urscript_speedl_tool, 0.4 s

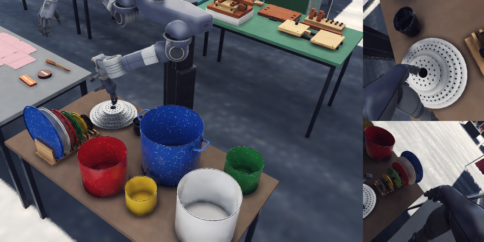R -616 824 1696, 4 99 14, -28 14 -95, 96, tips 15 -12 123, 21 106 124, 4 106 125, -13 107 122, -28 104 102. L -393 1218 1658, -43 87 25, -82 -49 29, 96, tips 15 12 123, 20 -119 118, 4 -120 123, -10 -41 67, -21 -39 60. Base. Camera 1345, 3 64 77, 100 -5 0

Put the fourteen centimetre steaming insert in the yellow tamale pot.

speedl(in_tool([0.001, 0.000, 0.000, 0.00, 0.00, 0.00]), a=5) # right
rq_move(0) # right
set_thumb([0.000, 0.000, 0.000]) # right
set_index([0.000, 0.000, 0.000]) # right
set_middle([0.000, 0.000, 0.000]) # right
set_ring([0.000, 0.000, 0.000]) # right
set_little([0.000, 0.000, 0.000]) # right
speedl(in_tool([0.000, -0.002, 0.004, 0.00, 0.00, 0.00]), a=5) # left
rq_move(0) # left
set_thumb([0.000, 0.000, 0.000]) # left
set_index([0.000, 0.000, 0.000]) # left
set_middle([0.000, 0.000, 0.000]) # left
set_ring([0.000, 0.000, 0.000]) # left
set_little([0.000, 0.000, 0.000]) # left
set_base([0.000, 0.000, 0.000])
